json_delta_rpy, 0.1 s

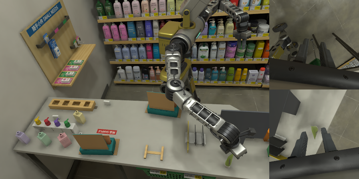R 478 -553 158, 19 28 -94, 83 -55 0, 33. L 338 295 149, 18 -11 -98, 83 -51 21, 26. Base. Camera 451 -1102 1027, -47 56 -68, 84 52 -15

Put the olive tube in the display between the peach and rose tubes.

{"right": {"position": {"x": -1.8, "y": 0.6, "z": -6.3}, "rotation": {"roll": 0.0, "pitch": 0.0, "yaw": 0.9}, "grip": 0.27}}
